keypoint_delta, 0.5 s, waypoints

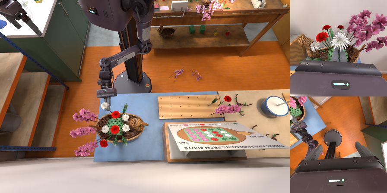R -532 424 504, 0 100 0, -92 0 39, 110. L -237 760 233, 9 27 -96, -98 20 -3, 2. Base. Camera 960, -2 92 38, 100 2 0

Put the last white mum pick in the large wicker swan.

R500500501 L490495483508499501499501501 B500500500
